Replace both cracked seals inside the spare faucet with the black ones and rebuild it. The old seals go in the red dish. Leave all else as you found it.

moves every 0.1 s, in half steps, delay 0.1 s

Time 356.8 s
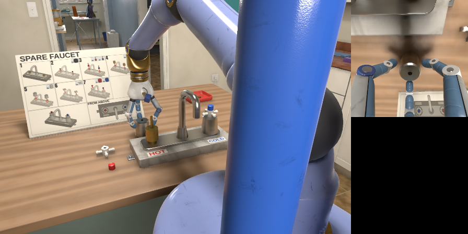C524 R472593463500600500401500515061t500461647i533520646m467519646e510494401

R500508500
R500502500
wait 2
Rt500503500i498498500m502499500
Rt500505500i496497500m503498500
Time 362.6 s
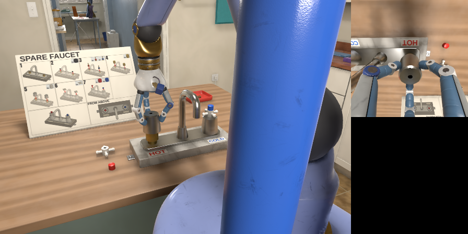C524 R484575430500600500401500515045t500471646i527516646m473516646e521462377

R500510500
R500510500
R500508500
R500510500
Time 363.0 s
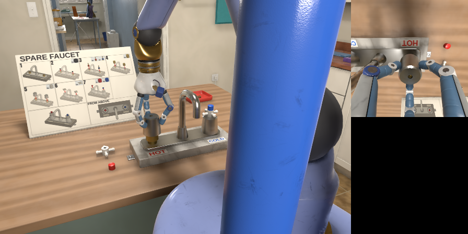C524 R484577430500600500401500515045t500471646i527516646m473516646e520463378

R500510500
R500510500
R501510498
R501510498
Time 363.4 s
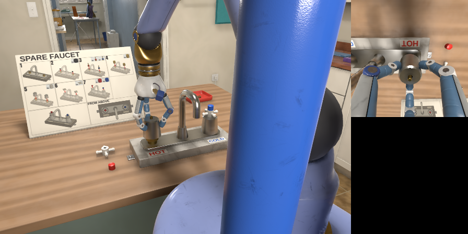C524 R484579430500600500401501515045t500471646i527516646m473516646e520464379

R500510500
R500510500
R500510500
R500510500
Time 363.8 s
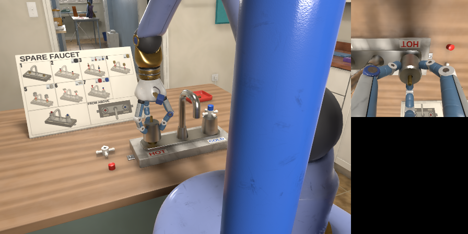C524 R484582430500600500401500515045t500471646i527516646m473516646e519465380

R500510500
R500510500
R500510500
R500510500
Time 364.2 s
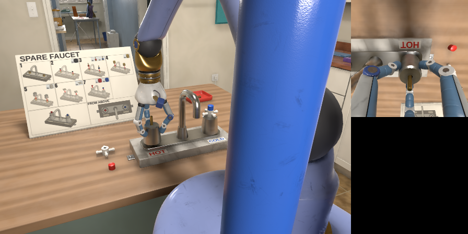C524 R484584430500600500401500515045t500471646i527516646m473516646e518466381

R500506500
hold
hold
R500502500499498502500t500503499i494497498m505497498
R500502500500496500500t500499500i500500501m501500500
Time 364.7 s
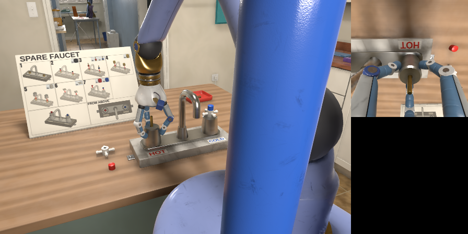C524 R484585430500600500401500515045t500471646i527516646m473516646e518467382

R500500500500498500500i501500500m499501500
R500498500500502500500t500498500i502501500m499501500
R501486498t500498500m498501500
R501470498t500497500i502502500m498501500
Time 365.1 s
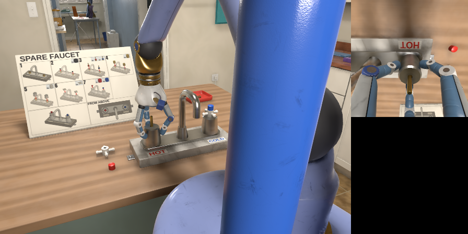C524 R484585430500600500401500514048t500469646i528516647m471517646e518466381

R500452500t500493500i505503500m495503500
R500440500
R500434500t500495500m497501500
R498438499498498499500
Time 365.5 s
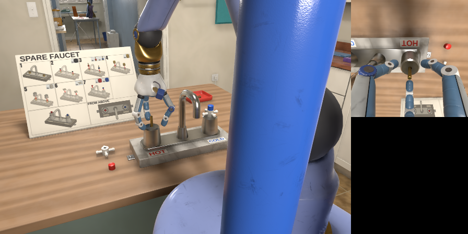C524 R484574429500600500401500514060t500463646i533519647m467520646e521461376

R482454500498488499500
R462472500500476500500
R439496499500470500500
R424514498500468500500
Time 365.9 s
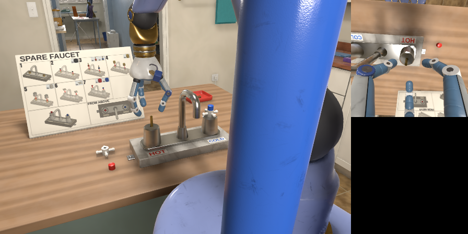C524 R478565429500600500400500503062t500461646i533520647m466519646e520461375

R417532499500468500500
R417542499500470500500
R422554497500470500500
R431564497501470503500e450548526
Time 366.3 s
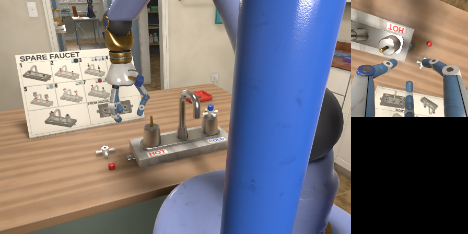C524 R461573429501600499402501479062t500461646i533520647m466519646e510470382

R445568498501470503500
R460566499502468501500
R478558499502468501500
R489548499501470503500
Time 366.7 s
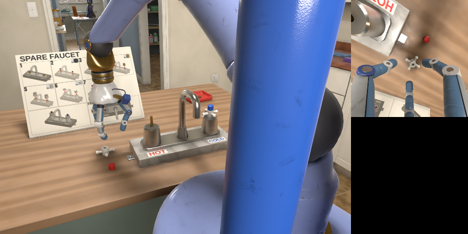C524 R450587429501600499410500457062t500461646i534520647m466519646e502480387

R496532500501470503500
R499518502502472501500
R500508500502482501500
hold
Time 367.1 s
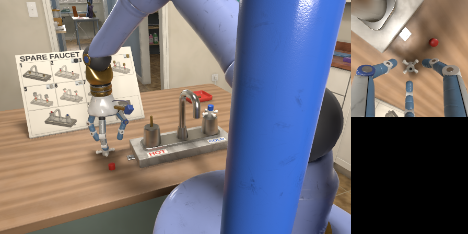C524 R449593429500600499420500439062t500461646i534520647m466519646e502483389

hold
hold
hold
R500512500t500501500i499499500m501500500
R498524499498502499500t500504499i494496499m505497499
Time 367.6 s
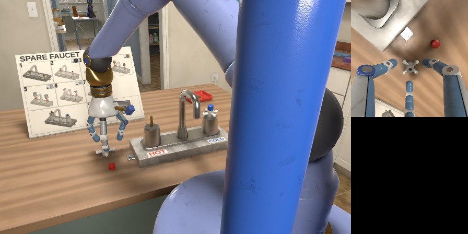C524 R449593429500600500421500438062t500461646i534520647m466519646e502483389

R498530499t500502500i498499500m501500500
R499530497500502500500t500502500i497498500m502499500
R501524498502502501500t500500501i501501501m500500501
R500516500500502500500
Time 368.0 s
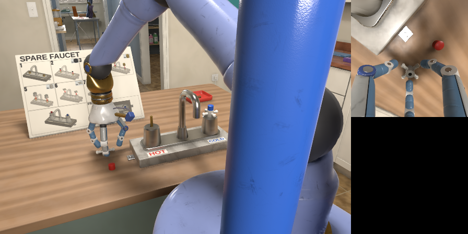C524 R449600428500600499420500440056t500464646i530518646m468518646e500487391

R500506500500502500500
Ri501500500
hold
R500500500
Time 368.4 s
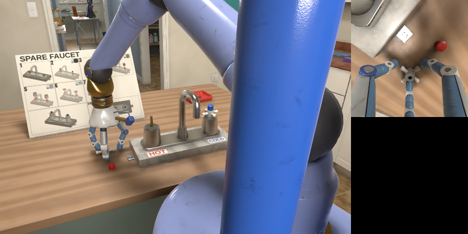C524 R449601428500600499420500440056t500464647i531518647m469518647e500487391

hold
hold
Rt500506500i495497500m504498500
hold
Rt500506500i495497500m504498500
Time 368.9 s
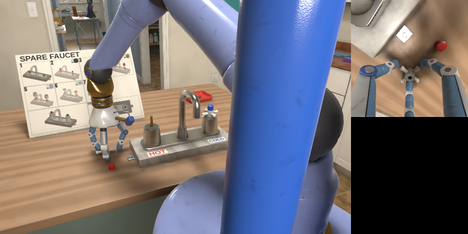C524 R449601428500600499420500440050t500468647i529516647m471517647e500487391

Rt500506500i495497500m504498500
Rt500506500i495497500m504498500
Rt500506500i495497500m504497500
Rt500502499i498499499m501499499
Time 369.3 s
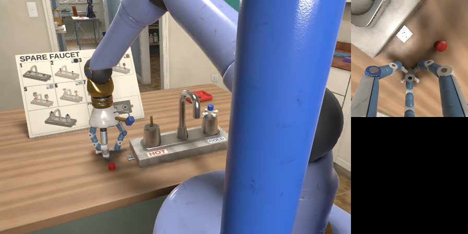C524 R449601428500600499420500440041t500473647i525514648m474515647e500487391

Rt500504498i494497497m505497498
Rt500508496i490494495m510495496
Rt500510497i488493495m512493496
Rt500509497
hold
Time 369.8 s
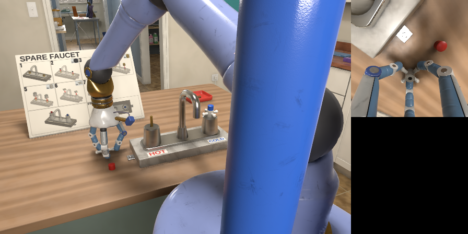C524 R449601428500600499420500440039t500475646i524514646m475515646e500487391

Rt500507498i490495497m510495497
Rt500505498i492496497m508496497
hold
R500494500
R500482500t500506498
R503466499500514500500
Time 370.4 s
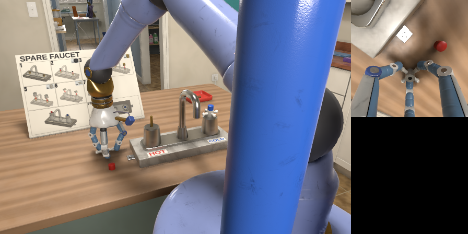C524 R449600428500600499420500440039t500474646i524514646m475515646e500486391

R504450500500536500500
R512432499500554500500
R522418498500560500500t500507498i490495497m510494497
R535410498498560499500t500508497i489494496m511494496
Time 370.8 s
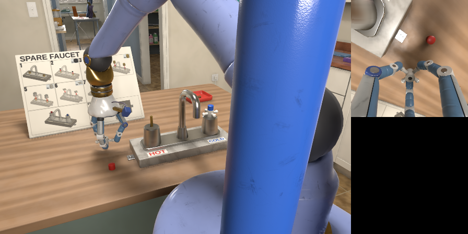C524 R451589428500600500406500466039t500474646i524514646m475515646e503477385

R549410497498560499500i488494496
R564414498498560499500
R576420497498560499500t500508497
R581434498498560499500
